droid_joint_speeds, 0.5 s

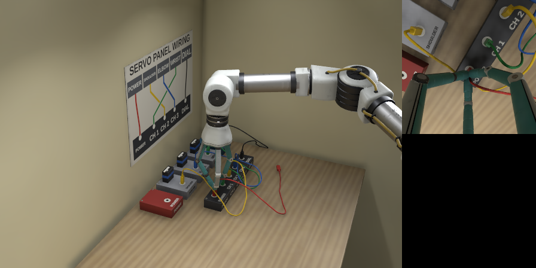R joints -48 121 55 69 -74 85 17, 654 -451 825, 1 0 -100, -98 19 -1, 0, tips 0 -5 199, 7 2 197, -7 2 197. Torso joints 169. Base. Camera 445 691 1587, 19 -87 -46, -98 -22 1

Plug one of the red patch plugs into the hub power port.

[0.04, 0.01, 0.00, 0.00, 0.01, 0.03, 0.01, 1.00, 0.000, -0.019, 0.008, 0.000, 0.000, 0.000, 0.000, 0.000, 0.000, 0.001, 0.000, 0.000, 0.000]
